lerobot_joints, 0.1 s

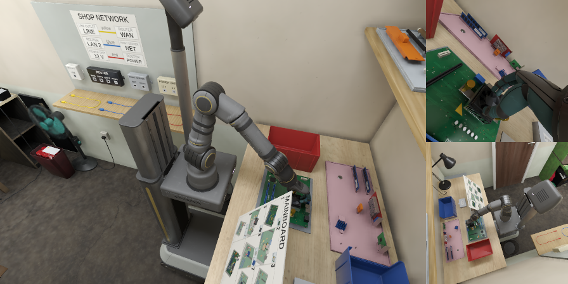R joints -70 6 -75 132 36 11 -34, 458 -9 80, 1 1 -100, 100 -4 1, 34, tips 13 13 105, 20 59 105, 5 59 105. Torso joints 533. Base. Camera 313 -545 839, -25 68 -69, 95 32 -3
{"j1.pos": -70.0, "j2.pos": 5.5, "j3.pos": -75.2, "j4.pos": 131.9, "j5.pos": 35.7, "j6.pos": 10.8, "j7.pos": -33.7, "grip.pos": 42, "thumb_x.pos": 13.3, "thumb_y.pos": 12.6, "thumb_z.pos": 104.7, "index_x.pos": 20.0, "index_y.pos": 59.4, "index_z.pos": 104.8, "middle_x.pos": 5.5, "middle_y.pos": 59.4, "middle_z.pos": 104.6, "t1.pos": 533.0, "forward.pos": 0.0, "left.pos": 0.0, "turn_left.pos": 0.0}

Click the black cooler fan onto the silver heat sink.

{"j1.pos": -78.0, "j2.pos": 5.9, "j3.pos": -83.0, "j4.pos": 132.0, "j5.pos": 31.2, "j6.pos": 11.6, "j7.pos": -29.3, "grip.pos": 39, "thumb_x.pos": 13.1, "thumb_y.pos": 17.9, "thumb_z.pos": 104.0, "index_x.pos": 19.9, "index_y.pos": 61.5, "index_z.pos": 105.4, "middle_x.pos": 5.5, "middle_y.pos": 60.8, "middle_z.pos": 105.0, "t1.pos": 533.0, "forward.pos": -0.1, "left.pos": 0.0, "turn_left.pos": 0.0}
